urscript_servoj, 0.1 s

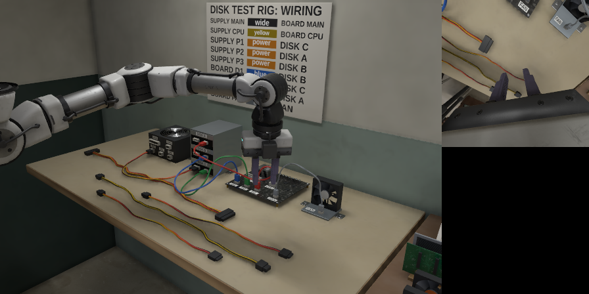R joints -2 102 91 79 -97 -95 52, 718 -354 148, 7 7 -100, 77 -64 1, 33. Torso joints 651. Base. Camera 29 -907 549, 66 67 -34, 71 -70 0
servoj([-0.0276, 1.7758, 1.5853, 1.3861, -1.6921, -1.6505, 0.9104])
rq_move(180)
set_torso([0.651])
set_base([0.000, 0.000, 0.0000])

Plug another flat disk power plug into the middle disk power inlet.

servoj([-0.0022, 1.7973, 1.6224, 1.4537, -1.6221, -1.6243, 1.1223])
set_torso([0.653])
set_base([0.000, 0.000, 0.0001])
